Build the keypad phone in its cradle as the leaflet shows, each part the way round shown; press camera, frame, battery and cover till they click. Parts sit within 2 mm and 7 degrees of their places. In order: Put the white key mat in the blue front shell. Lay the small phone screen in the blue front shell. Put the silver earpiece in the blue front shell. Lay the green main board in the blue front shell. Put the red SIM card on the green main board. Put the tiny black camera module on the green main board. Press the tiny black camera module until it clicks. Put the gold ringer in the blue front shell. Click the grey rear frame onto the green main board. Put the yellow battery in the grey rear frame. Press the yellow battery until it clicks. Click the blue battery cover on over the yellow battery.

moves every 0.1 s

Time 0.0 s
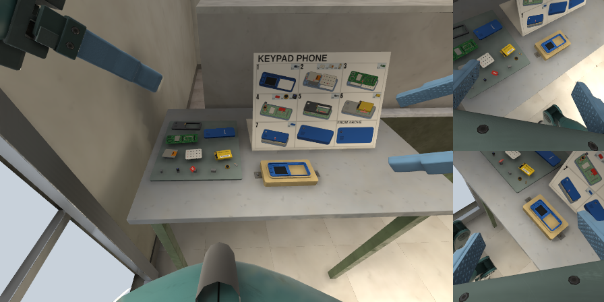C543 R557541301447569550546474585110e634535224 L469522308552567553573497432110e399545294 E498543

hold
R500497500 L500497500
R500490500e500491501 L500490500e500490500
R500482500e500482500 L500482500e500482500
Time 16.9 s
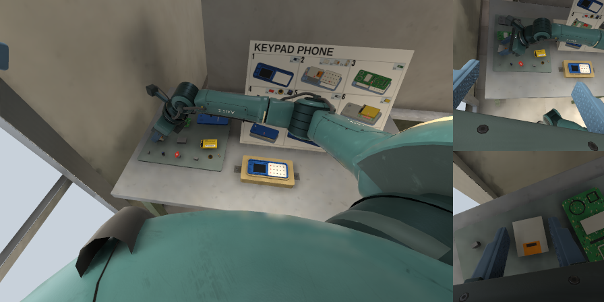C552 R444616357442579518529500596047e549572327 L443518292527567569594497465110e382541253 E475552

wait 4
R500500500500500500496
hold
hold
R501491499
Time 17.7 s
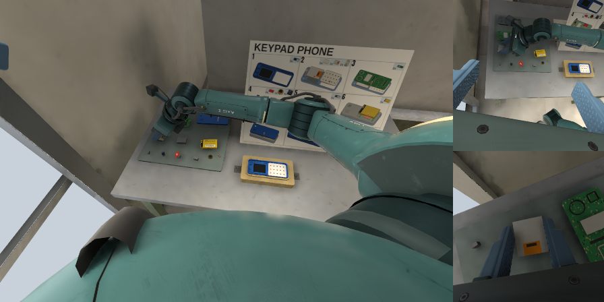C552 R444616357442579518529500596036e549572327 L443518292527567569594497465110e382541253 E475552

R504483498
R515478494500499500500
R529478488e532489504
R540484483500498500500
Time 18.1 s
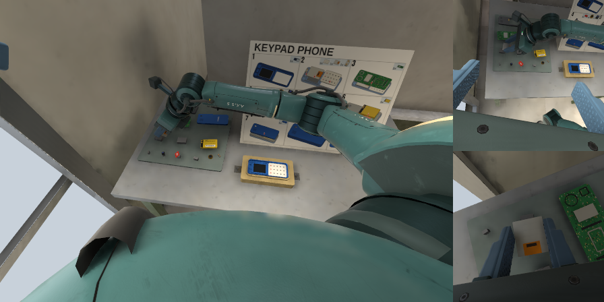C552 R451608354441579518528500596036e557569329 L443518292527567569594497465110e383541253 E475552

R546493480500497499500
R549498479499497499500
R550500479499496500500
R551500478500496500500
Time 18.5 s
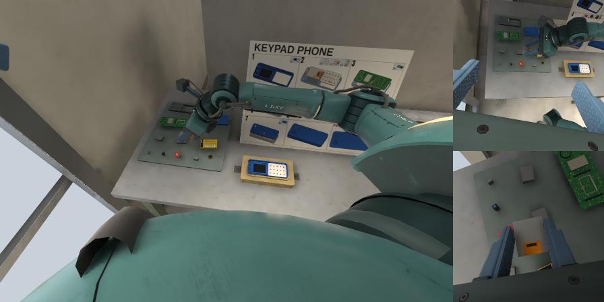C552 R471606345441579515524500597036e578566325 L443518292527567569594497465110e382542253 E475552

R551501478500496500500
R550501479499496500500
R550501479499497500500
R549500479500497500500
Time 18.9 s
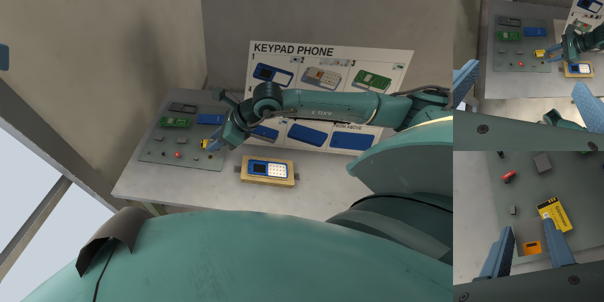C552 R493606336440579512519500598036e600559315 L443518292527567569594497465110e382542253 E475552

R550500478500497500500
R548501479500497500500
R546503481500497499500
R540507484
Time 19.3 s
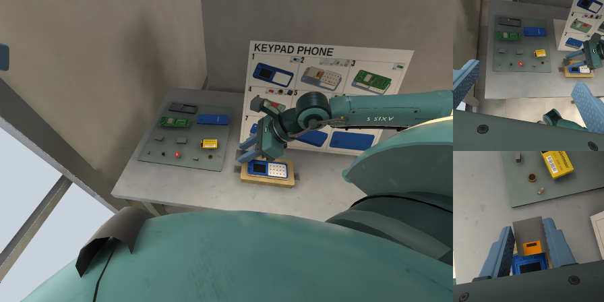C552 R514607327440579510515499599036e617544300 L443518292527567569594497465110e382542253 E475552

R532509487
R520510492
R509510496
R503508499
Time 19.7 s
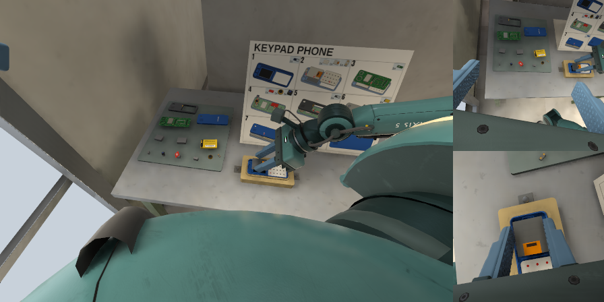C552 R523611323440579509514500599036e621536293 L443518292527567569594497465110e382541253 E475552

hold
R501501500
hold
R500501500
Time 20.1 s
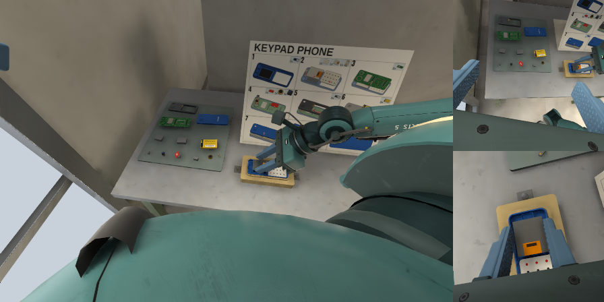C552 R524612323440580509514500599036e621537293 L443518292527567569594497465110e382541253 E475552

hold
hold
R500502500
R500503500
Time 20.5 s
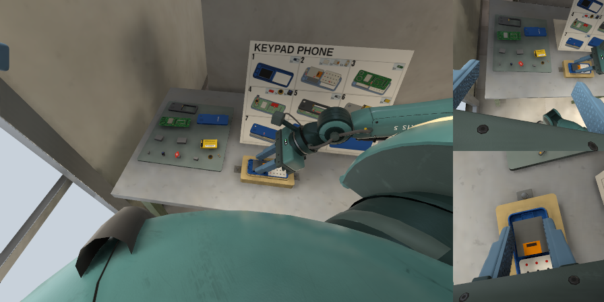C552 R524612323440580509514500599036e621537293 L443518292527567569594497465110e382541253 E475552

R500504500
R500503500
hold
hold
R500500500500500500514
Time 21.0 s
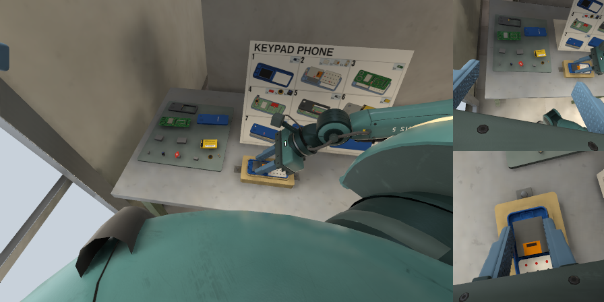C552 R524613323440580509514500599036e621537294 L443518292527567569594497465110e382541253 E475552

R500500500500500500506
hold
hold
hold
hold
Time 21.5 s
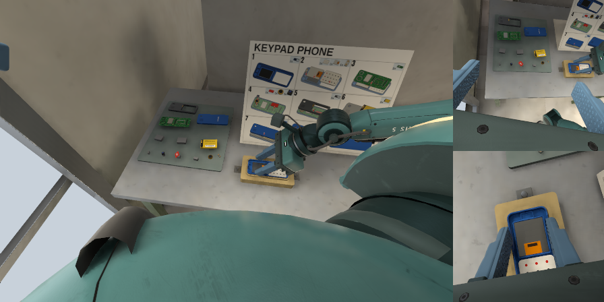C552 R524613323440580509514500599042e621537294 L443518292527567569594497465110e382541253 E475552

R499493501500499500500
R497487502500497500495
R488485505500492499500
R479486508501487498492
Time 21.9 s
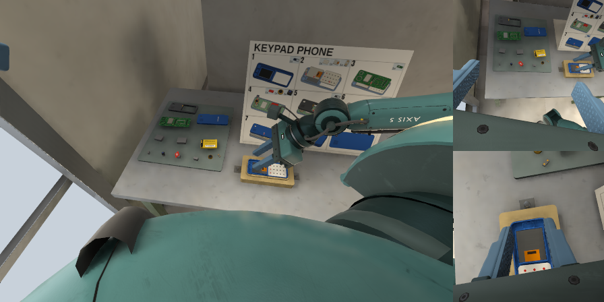C552 R520608324440580504506499600033e620538295 L443518292527567569594497465110e382541253 E475552

R476490510500484497500
R477495510500483497496
R478498509501483497500
R478499509501484497496e475520526
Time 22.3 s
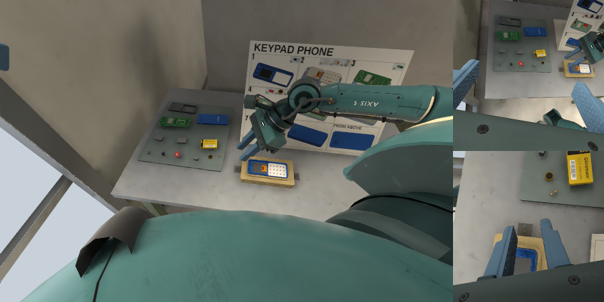C552 R510606328445583490480499598025e612549306 L443518292527567569594498465110e382541253 E475552

R478500509501484497500e473516526
R478501510501483497500
R477502509500483497500
R476504510500484497500
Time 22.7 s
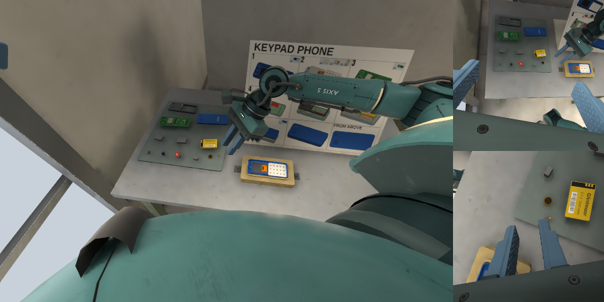C552 R501606333453585477456500590025e599556317 L443518292527567569594497465110e382541253 E475552

R477509509501486498500
R481514508501489498503
R489514505501494499500
R495510503500498500495
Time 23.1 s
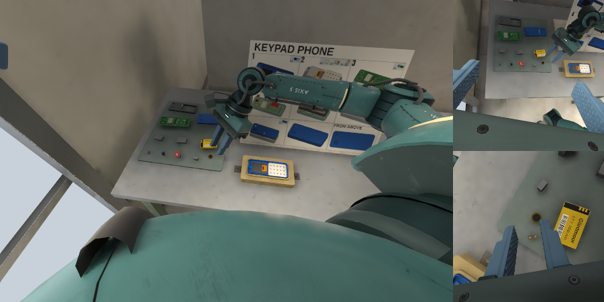C552 R494612336459587472444500583028e587561323 L443518292527567569594497465110e383541253 E475552

R499507501500500500500
hold
R500502500
hold
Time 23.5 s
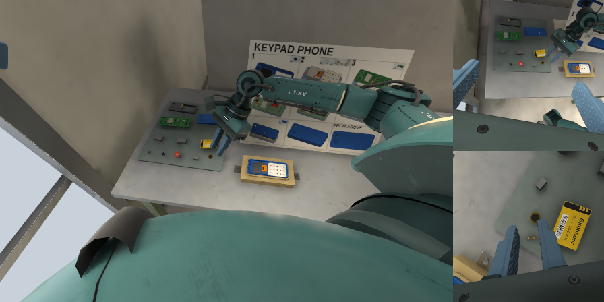C552 R494613336459587472444500583023e586562323 L443518292527567569594497465110e382541253 E475552

R500500500
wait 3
R501506500500501500500
R503512501
R503514501500501500500
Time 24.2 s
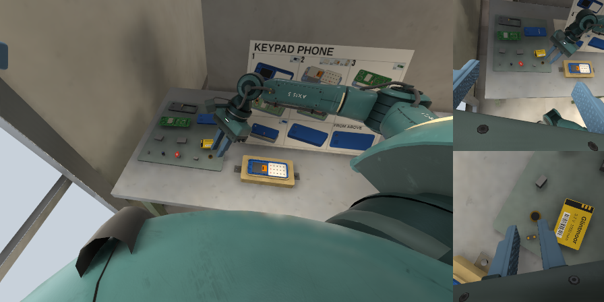C552 R494615336458587472445500583023e587563322 L443518292527567569594497465110e382541253 E475552

R501512500
R500508500
R500504500
hold
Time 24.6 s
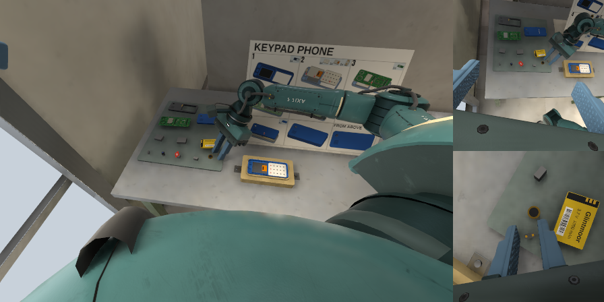C552 R494619336458587472445500584023e587564322 L443518292527567569594497465110e382541253 E475552

hold
R500500500500500500497
hold
hold
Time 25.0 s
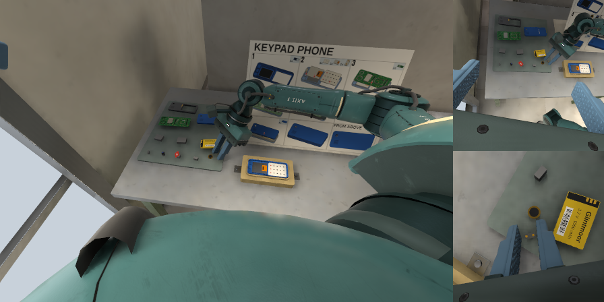C552 R494619336458587473445500584020e587564322 L443518292527567569594497465110e382541253 E475552

R500500500500500500497
hold
R500500500500500500497
hold
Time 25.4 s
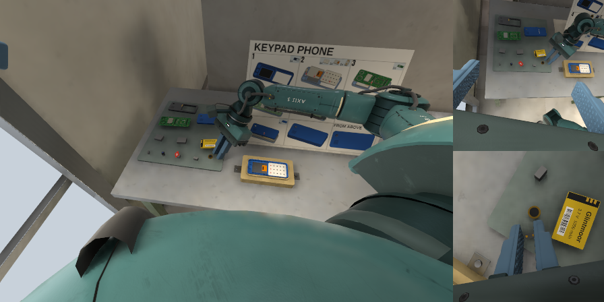C552 R494619336458587472445500584014e587564322 L443518292527567569594497465110e382541253 E475552

R500500500500500500497
hold
hold
R500492500500502500500
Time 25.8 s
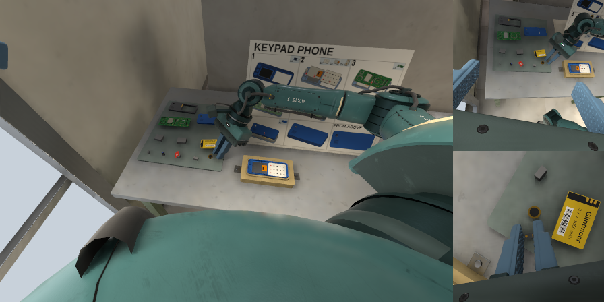C552 R495619336458587473445500584013e587564322 L443518292527567569594497465110e382541253 E475552

R501484499500505500500
R505477497500510500500
R510476494500516500500
R516482492500518500500
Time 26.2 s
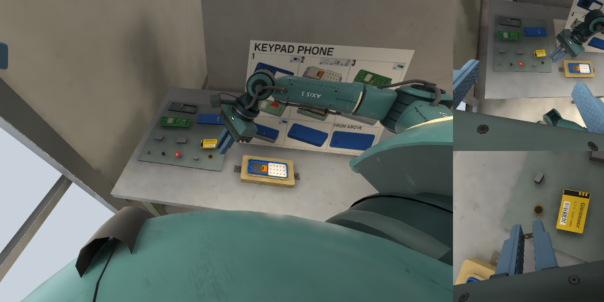C552 R497609334454587481462500592013e593560320 L443518292527567569594497465110e382541253 E475552

R519488490500518500500
R520494489500518500500
R520497489500519500500
R522500489499518500500
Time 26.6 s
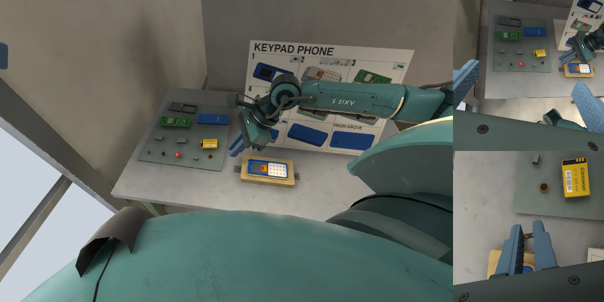C552 R506607329450587495489500599013e605554312 L443518292527567569594497465110e382541253 E475552

R523502488499518500500
R524506487500517500500
R522509488500514500500
R515510492500509500500
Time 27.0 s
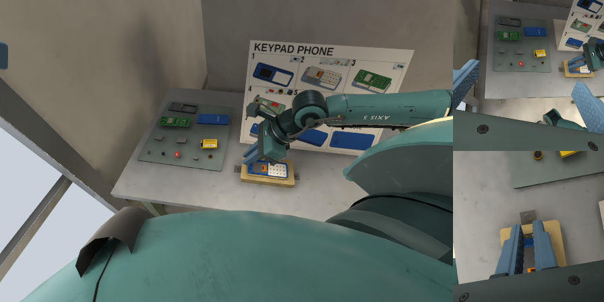C552 R516610324450586506512500599013e614547303 L443518292527567569594497465110e382541253 E475552

R507511496
R502508499
R501504500
hold
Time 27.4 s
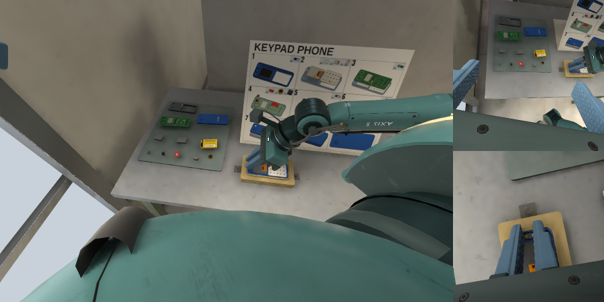C552 R517612324450586507513500599013e615546302 L443518292527567569594497465110e382541253 E475552

hold
hold
R500502501500502500500
R501504501500503500500
R501504500
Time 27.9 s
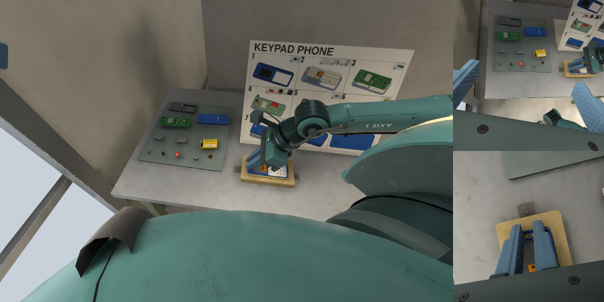C552 R517613324450586508516500599013e615547302 L443518292527567569594497465110e382541253 E475552

R500503500
R500502500
hold
hold
hold
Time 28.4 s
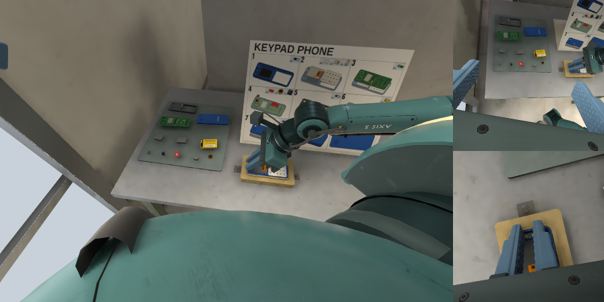C552 R517614324450586508516500599013e615547302 L443518292527567569594497465110e382541253 E475552

R500500500500500500504
hold
hold
hold
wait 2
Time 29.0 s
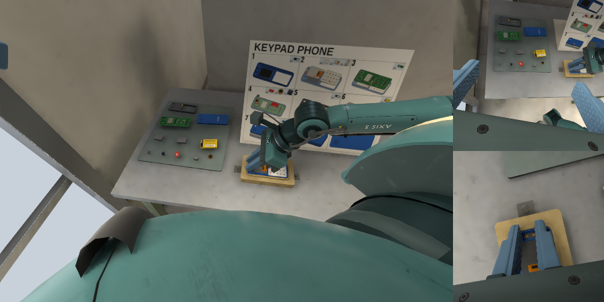C552 R517614324450586508516500599017e615547302 L443518292527567569594497465110e382541253 E475552

R499493501
R496486503500500500505
R486483510
R474485519500499501508
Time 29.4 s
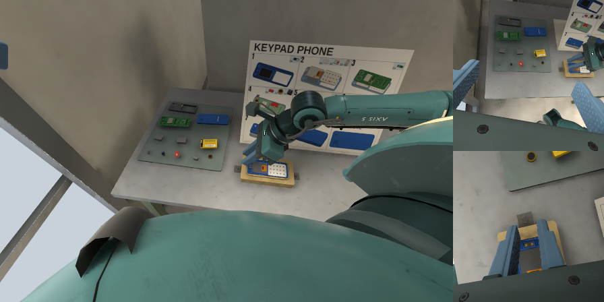C552 R513608327450586508516500599026e614548304 L443518292527567569594498465110e382541253 E475552

R466490526500499502500e473519527
R461494530500499503508
R459497531500498503500
R460500530500498503509
